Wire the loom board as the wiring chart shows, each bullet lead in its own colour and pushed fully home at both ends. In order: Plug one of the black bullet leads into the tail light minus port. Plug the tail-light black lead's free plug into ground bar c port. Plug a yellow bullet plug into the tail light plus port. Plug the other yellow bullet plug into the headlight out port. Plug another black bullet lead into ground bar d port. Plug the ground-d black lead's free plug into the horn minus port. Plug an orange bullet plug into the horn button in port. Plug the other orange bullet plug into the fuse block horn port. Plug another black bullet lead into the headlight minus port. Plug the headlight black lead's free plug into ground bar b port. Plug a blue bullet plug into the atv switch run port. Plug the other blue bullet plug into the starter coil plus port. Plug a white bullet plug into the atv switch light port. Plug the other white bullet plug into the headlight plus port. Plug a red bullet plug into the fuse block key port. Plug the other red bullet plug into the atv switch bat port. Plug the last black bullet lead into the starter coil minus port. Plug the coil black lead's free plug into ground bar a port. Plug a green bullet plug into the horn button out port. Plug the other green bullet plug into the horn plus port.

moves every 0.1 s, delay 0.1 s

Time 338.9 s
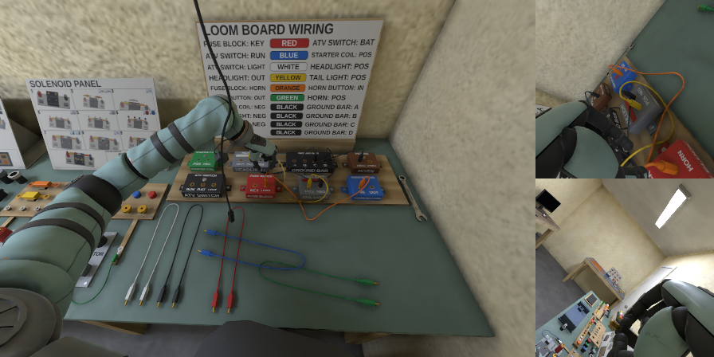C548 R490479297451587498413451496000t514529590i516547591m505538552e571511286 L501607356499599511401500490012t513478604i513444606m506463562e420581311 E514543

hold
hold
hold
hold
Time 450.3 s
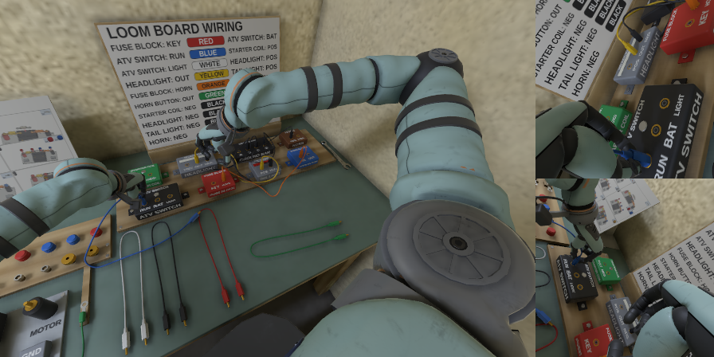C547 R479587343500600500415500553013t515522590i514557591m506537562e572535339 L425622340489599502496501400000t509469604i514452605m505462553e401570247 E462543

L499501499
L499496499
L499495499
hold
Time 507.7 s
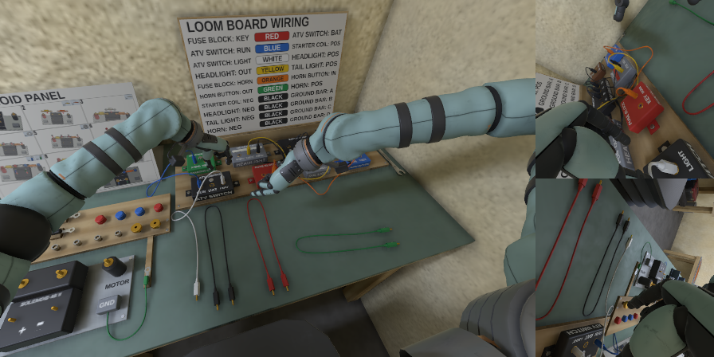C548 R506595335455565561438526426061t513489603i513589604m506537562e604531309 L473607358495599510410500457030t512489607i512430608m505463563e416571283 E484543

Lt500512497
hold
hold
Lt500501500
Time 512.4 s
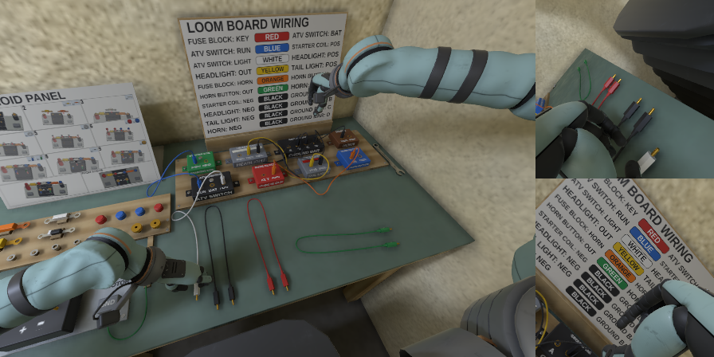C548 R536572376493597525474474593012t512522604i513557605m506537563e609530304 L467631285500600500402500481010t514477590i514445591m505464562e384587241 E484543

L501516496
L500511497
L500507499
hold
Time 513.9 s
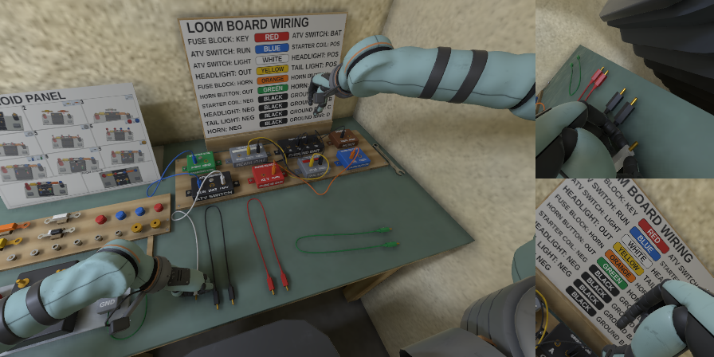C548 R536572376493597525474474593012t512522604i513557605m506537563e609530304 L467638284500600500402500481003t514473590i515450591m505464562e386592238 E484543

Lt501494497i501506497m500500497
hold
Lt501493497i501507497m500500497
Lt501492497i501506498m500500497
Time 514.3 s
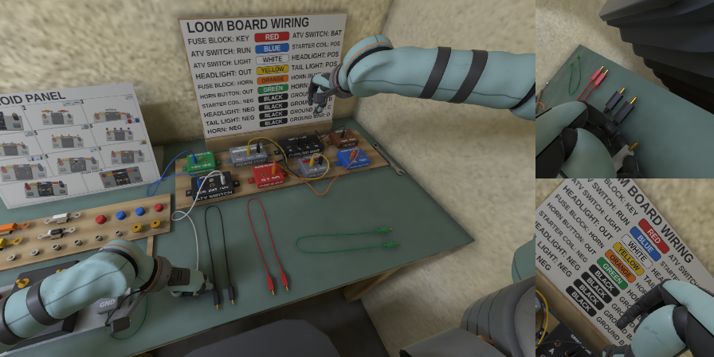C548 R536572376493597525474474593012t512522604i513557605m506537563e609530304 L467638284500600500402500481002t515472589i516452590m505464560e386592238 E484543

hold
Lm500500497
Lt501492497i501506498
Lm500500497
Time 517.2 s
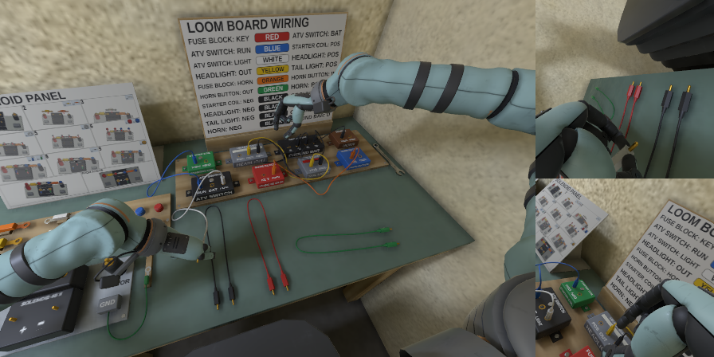C548 R513579358467594489436486575012t512522604i513557605m506537563e606536308 L471617300511595529401508513000t514470590i516453591m505462552e387586249 E484543

R464513470492484508500 L507484532514512497500
R464514470492485508500e481522515 L507486530514512497500
R466514472492485507500 L506489528514512497500
R470514474492485507500 L505492524514512498500
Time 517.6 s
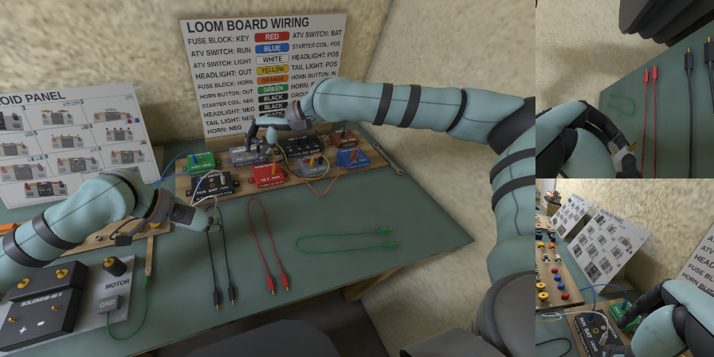C548 R497586345462587470421486560012t512522604i513557605m506537563e599544314 L475611315522587545406508532000t514470590i516453591m505462552e392586256 E484543

R473515476492486507500 L504494520514512498500
R475516478494488506500 L502497514514512497500
R479515480496492504500 L501499508513511497500
R488509487498496502500 L501499502508507499500
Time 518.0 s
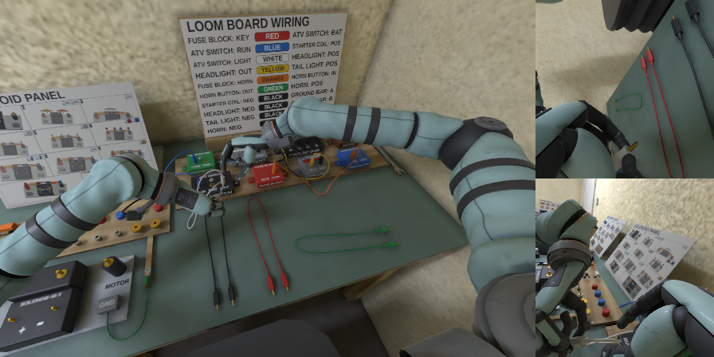C548 R484592334462579452411484544012t512522604i513557605m506537563e590557319 L477608325535575556414503551000t514470590i516453591m505462552e397589260 E484543

L500498500503502500500
hold
hold
hold
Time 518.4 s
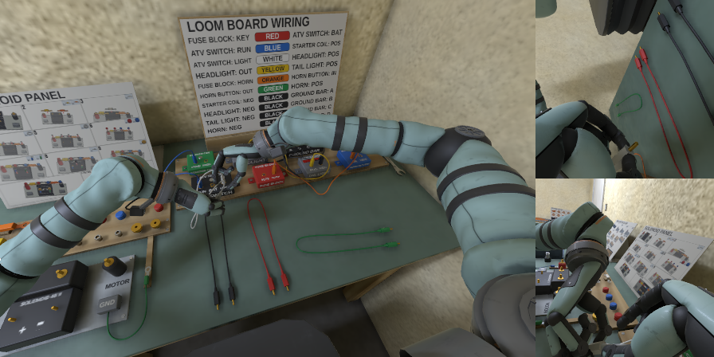C548 R481595331462578449410483541012t512522604i513557605m506537563e588560319 L477608326539571559417500556000t514470590i516453591m505462552e398591260 E484543

hold
L500499498
hold
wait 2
R498505496501502503500
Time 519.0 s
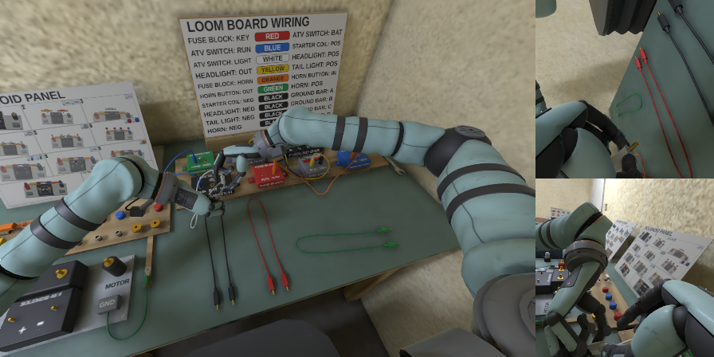C548 R481595331462578449410483541012t512522604i513557605m506537563e588560319 L477608326539571559417500556000t514470590i516453591m505462552e398591260 E484543

R496512493502504505500
R495514493502503503500
R495511493
R496508494
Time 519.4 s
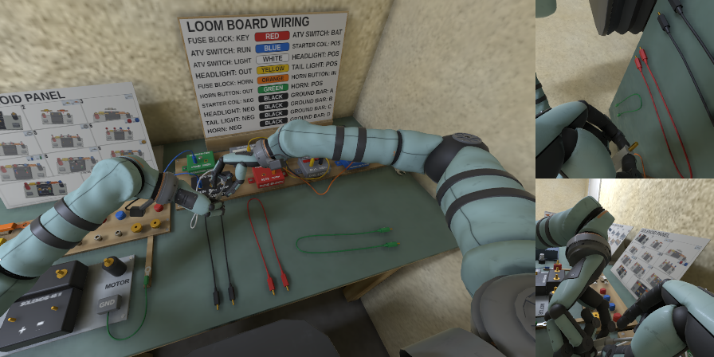C548 R480600329457577452413478544012t512522604i513557605m506537563e588564319 L477608326539571559417500556000t514470590i516453591m505462552e398591260 E484543

R496506495
hold
hold
R500499498m499499500
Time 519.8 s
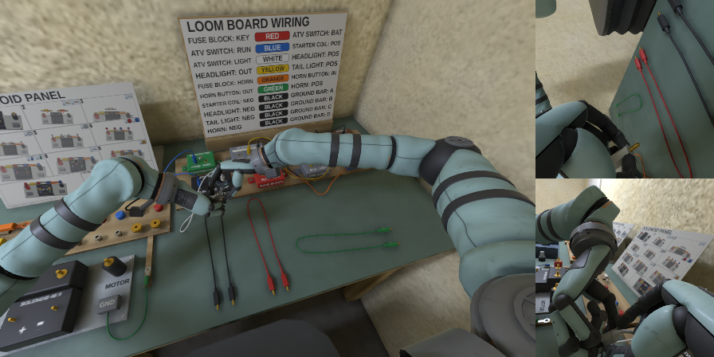C548 R478603328457577453413478544012t512522604i513557605m506537562e587565319 L477608326539571559417500556000t514470590i516453591m505462552e398591259 E484543

hold
R500499498t500502500i500498500
R500499496t500504500i500495500m500500501
R500498495
R500498496t500504500i500495500
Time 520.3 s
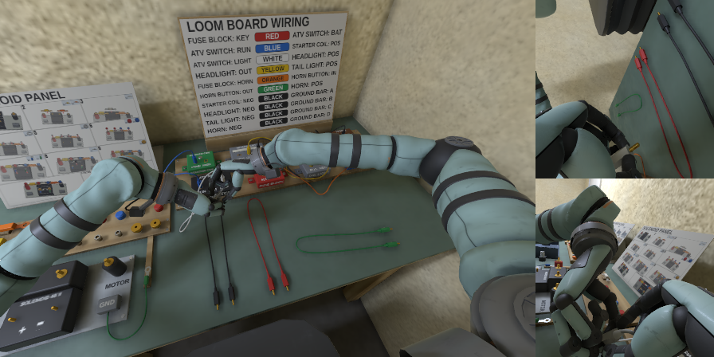C548 R478603327457577453413478544010t512523604i513555605m505536561e587565319 L477608326539571559417500556000t514470590i516453591m505462552e398591259 E484543

Rt500503500i500495500
Rt500503500i500495500
Rt500503500i501495500
Rt500504500i500500499
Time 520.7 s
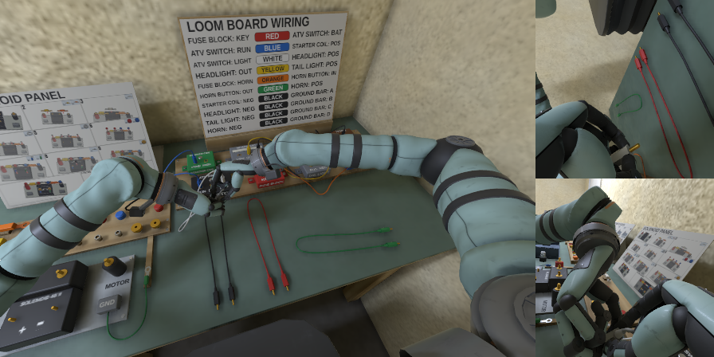C548 R478603327457577453413478544003t513527604i513550606m505536562e588565319 L477608326539571559417500556000t514470590i516453591m505462552e398591259 E484543

Rt500501500i500497499 Lt505481489
Rt500505499i501492498m500501500
Rt501509497i502487496m500500497
Rt501512496i502485495
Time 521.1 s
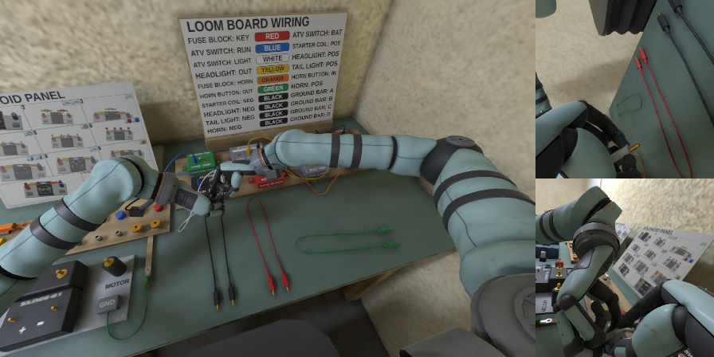C548 R478603327457577453413478544002t513529605i513550606m505536562e588565319 L477608326539571559417500556000t514470590i516453591m505462552e398591259 E484543

hold
Ri502486495m500500497
hold
hold
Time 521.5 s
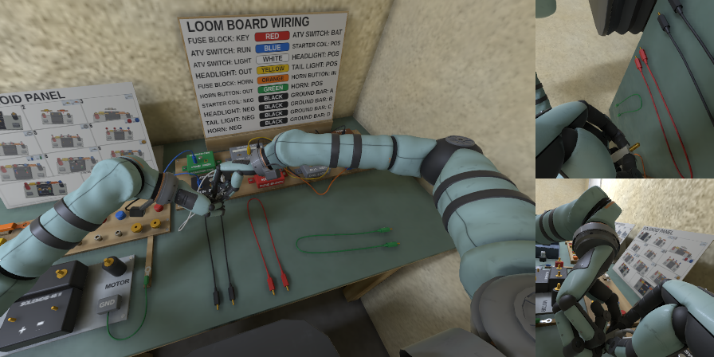C548 R478603327457577453413478544001t512529604i513548606m505537559e588565319 L477608326539571559417500556000t514470590i516453591m505462552e398591259 E484543

Ri503486495m500500497
Lt503486492i503514492
Lt501495498i501505498
Rm500500498 Lt500501500i500500501
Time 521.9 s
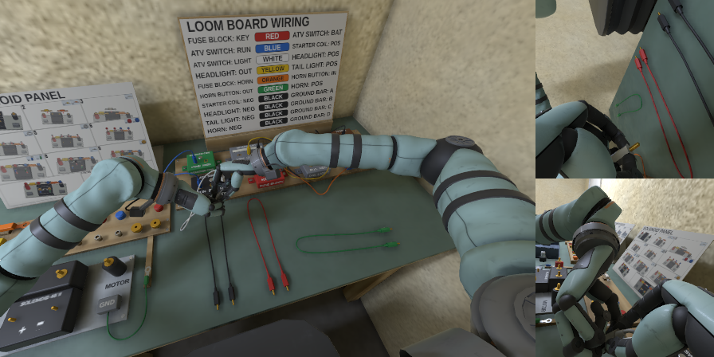C548 R478603327457577453413478544001t512529604i514548606m505537555e588565319 L477608326539571559417500556000t515470590i516453591m505462552e398591259 E484543

Lt500501500i500499499
Lt500502500i500499499
Lt500502500i500499499
Lt500506501i500495499m500501502
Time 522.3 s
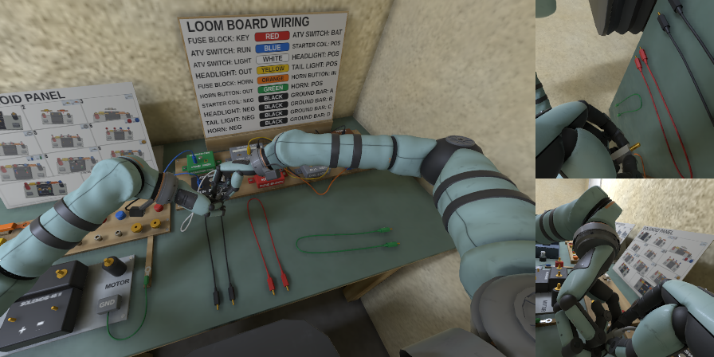C548 R478603327457577453413478544000t512529604i515548606m505537554e588565319 L477608326539571559417500556004t514472590i515450592m505462552e398591260 E484543

Lt500508501i499493499m500501505
Lt500505500i499492499m500502506
Lt500502500i499497500m500501506
Lm500500505
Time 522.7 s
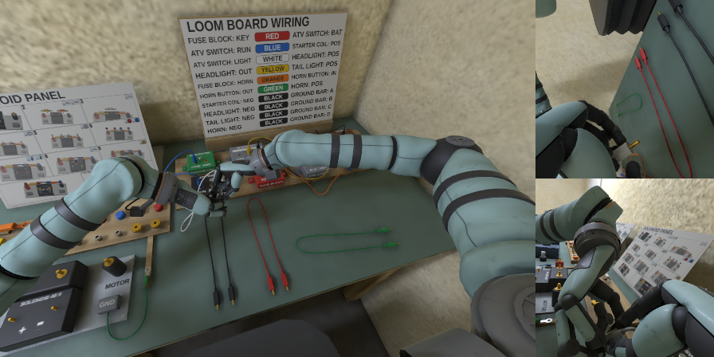C548 R478603326457577453413478544001t512529604i516547606m505537554e588565319 L477608326539571559417500556013t514479591i515443591m505463556e398591260 E484543

Lm500500504
hold
Lm500500502
R500497500
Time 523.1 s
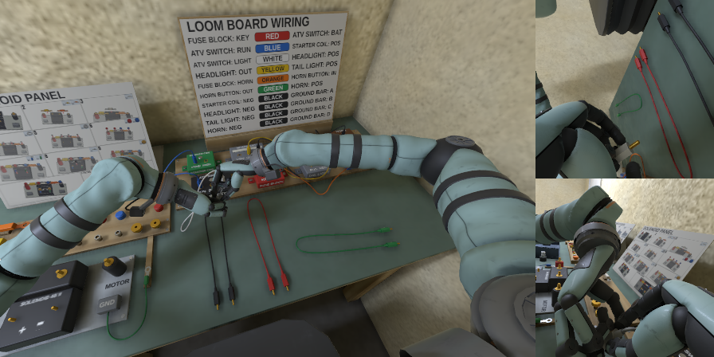C548 R478603327457577453413478544001t512529604i516547606m505537554e588565319 L477608326539571559417500556013t514478591i514443591m505464561e398591260 E484543

R502490505503500498500 L496498494
R504483512506500496500 L491497488m500500501
R505481522509501492500e494472506 L485495481
R504483531512501489500e489470507 L481493475
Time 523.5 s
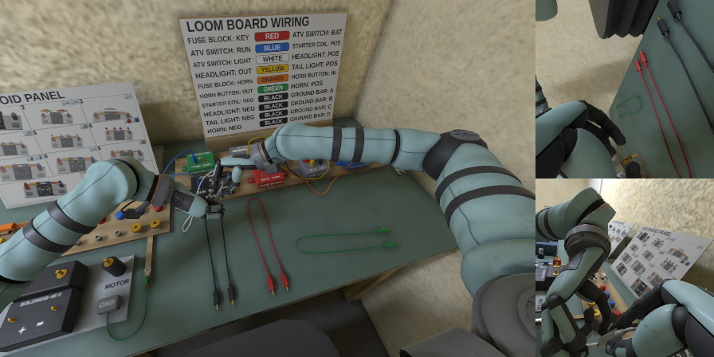C548 R479599330460580456412479543001t511529604i516547606m505537554e587561319 L475608323539571559417500556013t514478591i514443591m505464563e396590257 E484543

R503486539513501489500e484476507 L476491472
R503490544513501489500 L472489470
R502494547513501489500 L471486470
R502499549513502489500 L473485473
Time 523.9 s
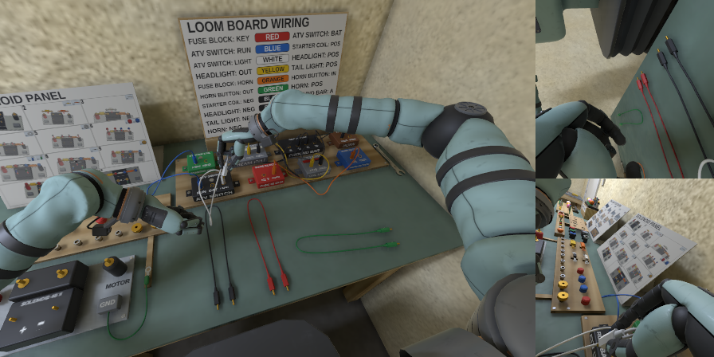C548 R481594347473592472410486541001t511529604i516547606m505537554e582551322 L465604312539570559417500555012t514478591i514443591m505464563e387588246 E484543

R502503549514502489500 L483490483
R502507547514501489500
R502513546513501489500
R501518544513501489500
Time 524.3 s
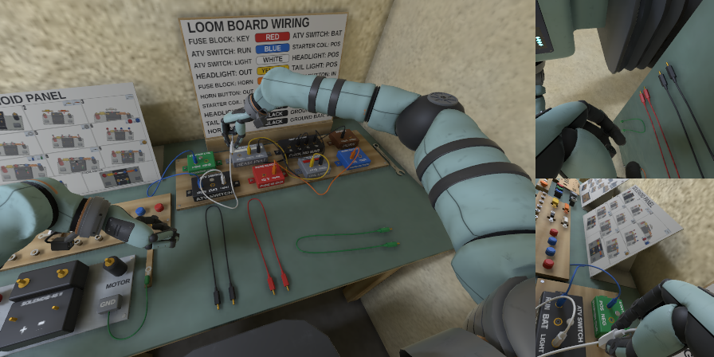C548 R483596370489599491409493540001t511529604i516547606m505537554e570549325 L458601305539571559417500556012t514478591i514443591m505464563e381584237 E484543

R500524538513502490500 L501499499
R500529530511501492500
R501530519
R501528509
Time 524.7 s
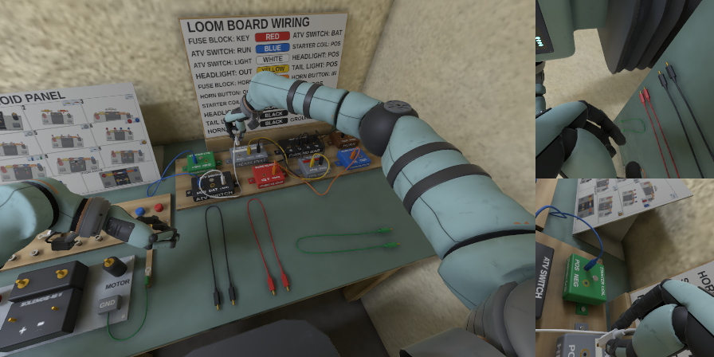C548 R483606387503600507409500541001t511529604i516547606m505537554e556554325 L458601305539571559417500556012t514478591i514443591m505464563e381584236 E484543

R501517503502501500500
hold
hold
R501499498500500500500
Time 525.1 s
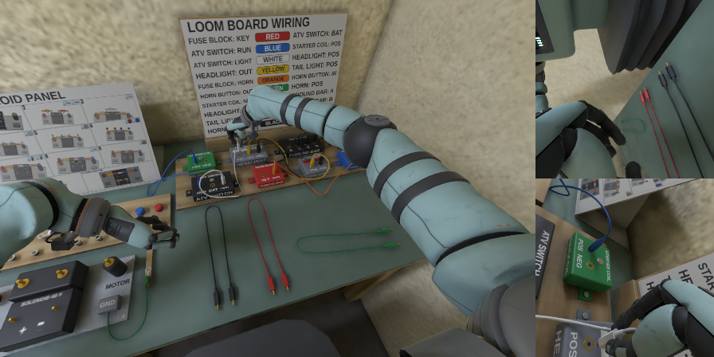C548 R483614390504599510409500541001t511529604i516547606m505537554e552559324 L458601305539571559417500556012t514478591i514443591m505464563e381584236 E484543

hold
hold
hold
hold
R502497498
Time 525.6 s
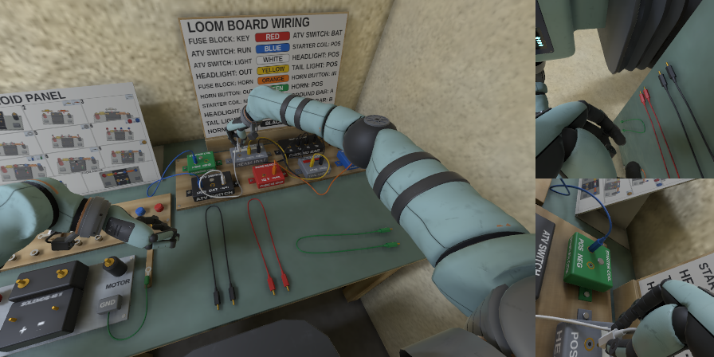C548 R483615390504599510409500541001t511529604i516547606m505537554e552559324 L458601305539571559417500556012t514478591i514443591m505464563e381584237 E484543

L501498500
R502498498
hold
L501499499
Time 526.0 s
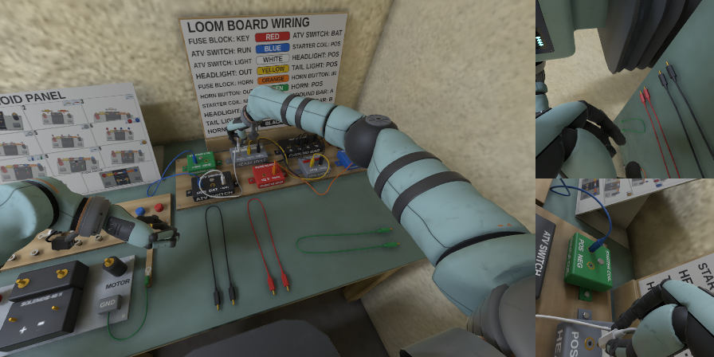C548 R483614390504599510409500541001t511529604i516547606m505537554e552559325 L458601305539571559417500556012t514478591i514443591m505464563e381584237 E484543

hold
R501498499499503501500
R501497500497510503500e499495500
R502496500496514504500
R502495500495515505500
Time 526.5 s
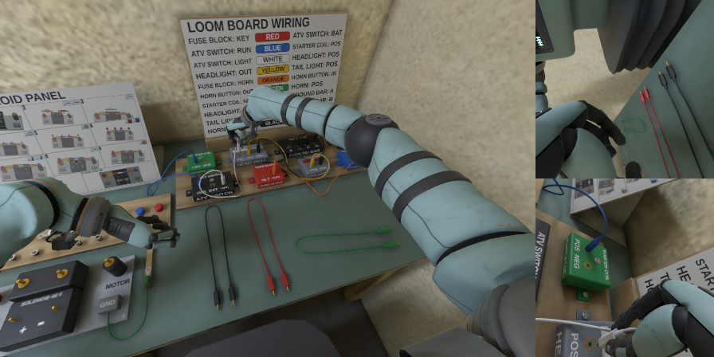C548 R483614390503600507412499547001t511529604i516547606m505537554e553558325 L458601305539571559417500556012t514478591i514443591m505464563e381584237 E484543

R502496500495515505500
R502497500495516504500
R502499500497512503500
R501501499499505502500
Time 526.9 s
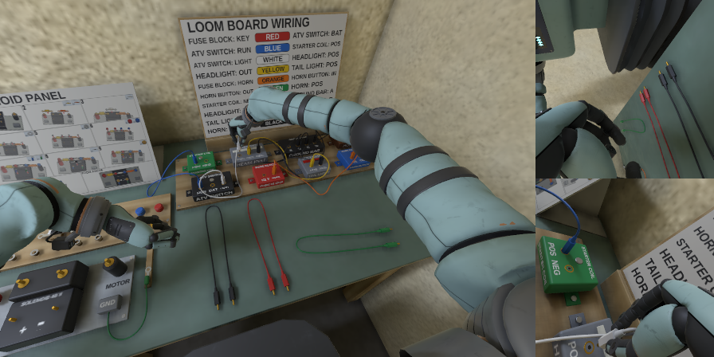C548 R484613390497600499426498567001t511529604i516547606m505537554e554556325 L458601305539571559417500556012t514478591i514443591m505464563e381584237 E484543

R501502498
R501500498500500500500
hold
R501498499
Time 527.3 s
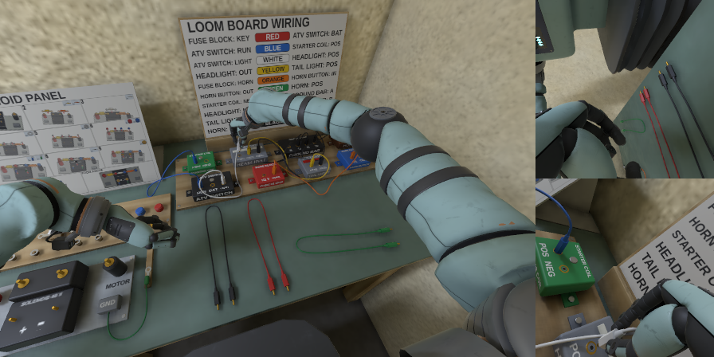C548 R484614390495600498429498570001t511529604i516547606m505537554e554556325 L458601305539571559417500556012t514478591i514443591m505464563e381584237 E484543

hold
hold
R500503498
R500507498
R501506499
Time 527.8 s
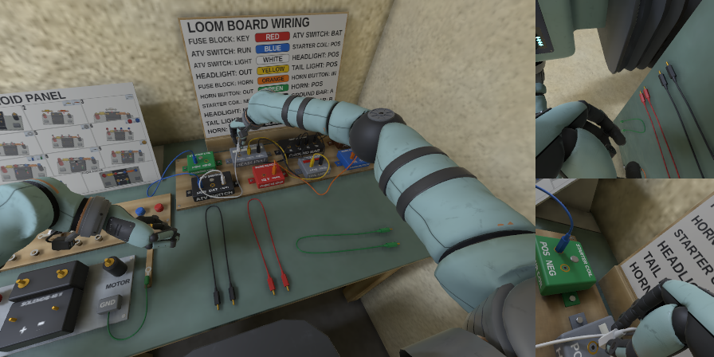C548 R483616390496600498429498570001t511529604i516547606m505537554e554556325 L458601305539571559417500556012t514478591i514443591m505464563e381584237 E484543

R501503499
R501503499
R501503498
R501503498
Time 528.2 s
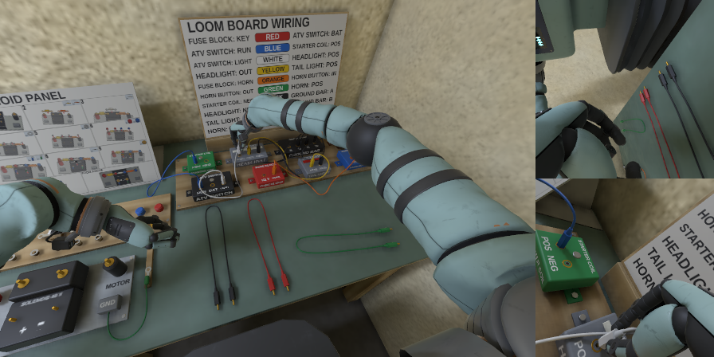C548 R483618391495600498429498570001t511529604i516547606m505537554e553558325 L458601305539571559417500556012t514478591i514443591m505464563e381584237 E484543

R501504498
hold
hold
hold
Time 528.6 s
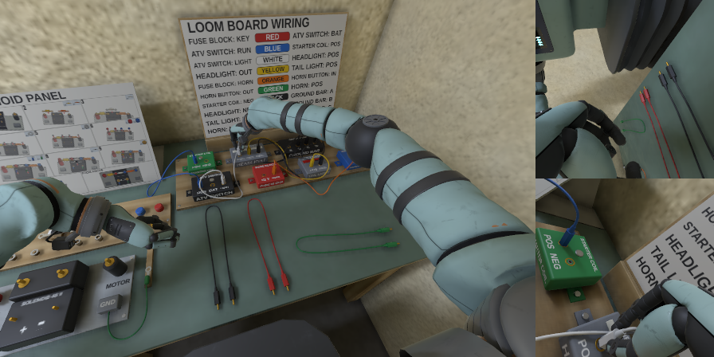C548 R483619391495600499429498570000t511529604i516547606m505537554e553559325 L458601305539571559417500556012t514478591i514443591m505464563e381584237 E484543

R502503499t504520492i502479490
R502506499t505529485i504470482
R502508499t506530485i505469481m500501500
R502510499m500501499
R502508499
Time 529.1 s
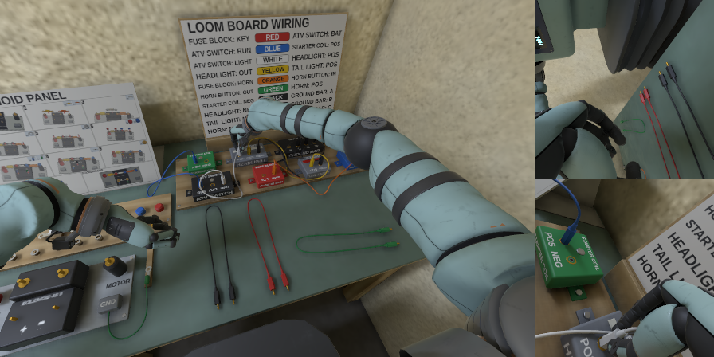C548 R483621391495600499429498570000t510530604i514547606m505537553e552560325 L458601305539571559417500556012t514478591i514443591m505464563e381584237 E484543

R502506499
R502501500
R502496500
R502495500
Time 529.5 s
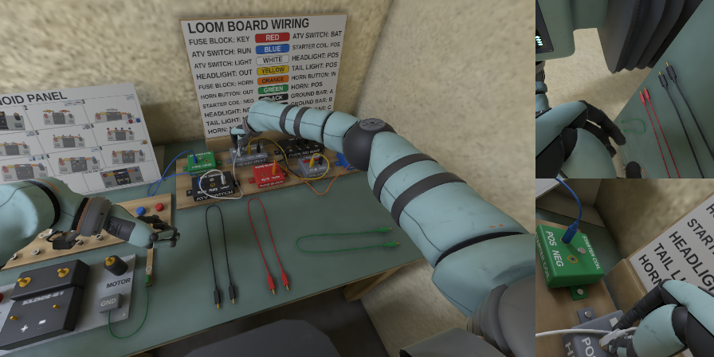C548 R483621391495600499429498570000t510530604i514547605m505538553e552561325 L458601305539571559417500556012t514478591i514443591m505464563e381584238 E484543

R502495500
R502495499
hold
hold
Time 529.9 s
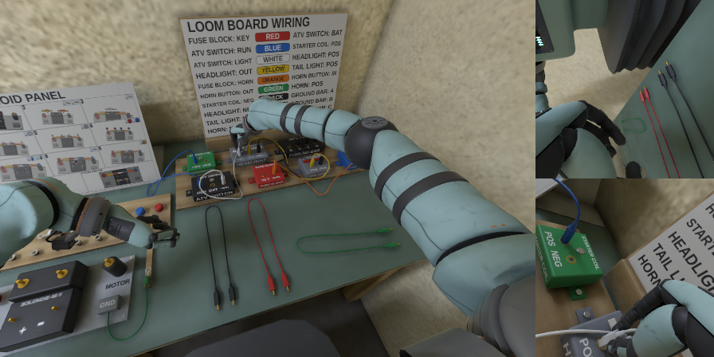C548 R483621390496600498429498570000t510530604i514547605m505538553e553560324 L458601305539571559417500556012t514478591i514443591m505464563e381584237 E484543

Rt506530485i506469482 L501494501496494498500
Rt505522490i504478488m500500502 L500489503492489496500t500495499i500504499m500500499
Rt504506498i501495497m500499505 L498488507491487495500t500499500i500501500
Rt503494500i499508499m500497507 L497489511491486495500t501494498i501506498m500500498
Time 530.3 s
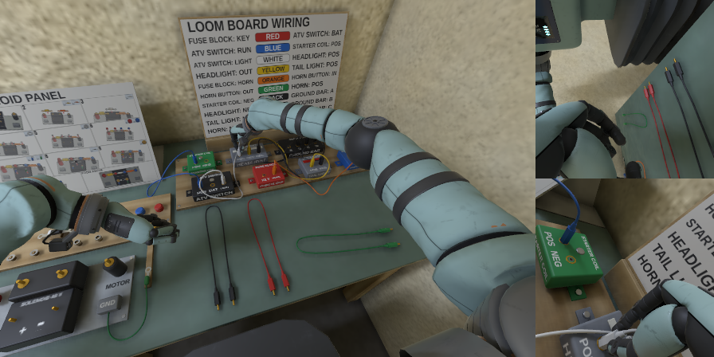C548 R483621390496600498429498570000t510530604i514547606m505538553e553560324 L457599306537573558413506548012t514478591i514443591m505464563e381582237 E484543

Rt503492501i499510500m500499507 L495489515491486494500t500501500i500499500m500499500
R501495498t502492500i498511500 L493489518491486494500i500499501m500500501
R501492498t501495500i499506500m500501503 L492490521491486495500m500500501
R501487498t500499500 L492491524491486495500
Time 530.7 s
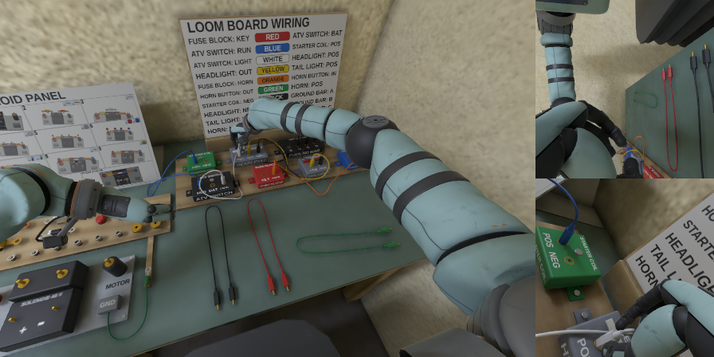C548 R483619391495600499429498570010t513523605i513555605m505536561e553559325 L454595313531578554406519527009t514476590i515445591m505463562e380580239 E484543

R501482498i500499500 L491491526491486495500
R501478498e500486502 L490491526491486495500
R501475498 L490491526491486495500
R501475498 L490491527492486495500
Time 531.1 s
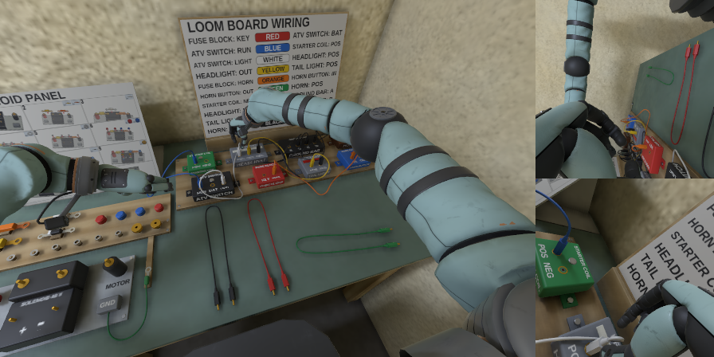C548 R483613391495600499429498570013t513522605i513557605m505537562e554555325 L450592324527584548404529503010t514477590i515444592m505464562e381576244 E484543

R501483498 L490492527492486496500
L490493527491486496500
L490493526491485495500
L491494524492485495500
